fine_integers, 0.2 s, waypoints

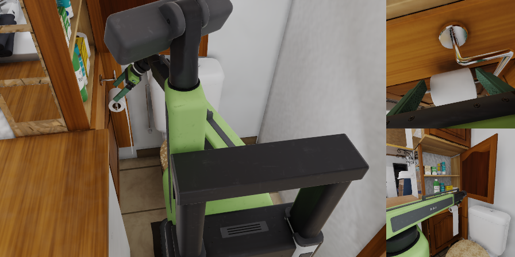R 685 381 313, 0 71 -71, 100 0 0, 110. Camera -589 261 1275, 70 -15 -70, -18 -98 3
68548,38056,31338,-17567,-17595,-7273,11000

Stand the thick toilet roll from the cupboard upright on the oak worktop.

68780,34839,34384,-16511,-16589,-8482,11000
